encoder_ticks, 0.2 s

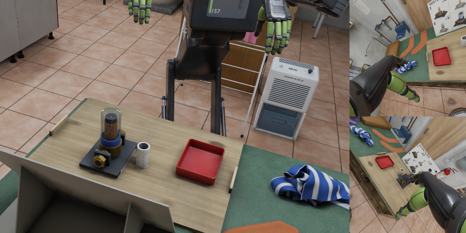R joints 31 90 11 128 93 -94 38, 339 -359 365, 0 0 -100, 100 0 0, 96, tips 15 -12 123, 21 106 124, 4 106 125, -13 107 122, -28 104 102. L joints 100 13 -70 92 64 -103 71, 504 -13 364, 0 0 -100, -100 0 0, 96, tips 15 12 123, 21 -106 124, 4 -106 125, -13 -107 122, -28 -104 102. Torso joints 427. Base. Camera 1471 -480 777, -80 19 -57, 15 98 12
2401,3070,2175,3507,3107,976,2484,96,15,-12,123,21,106,124,4,106,125,-13,107,122,-28,104,102,3191,2196,1248,3094,2776,878,2861,96,15,12,123,21,-106,124,4,-106,125,-13,-107,122,-28,-104,102,427,0,0,2048

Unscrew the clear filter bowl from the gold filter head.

2401,3076,2174,3509,3111,981,2487,96,15,-12,123,21,106,124,4,106,125,-13,107,122,-28,104,102,3191,2200,1250,3098,2777,877,2862,96,15,12,123,21,-106,124,4,-106,125,-13,-107,122,-28,-104,102,427,26,-10,2118
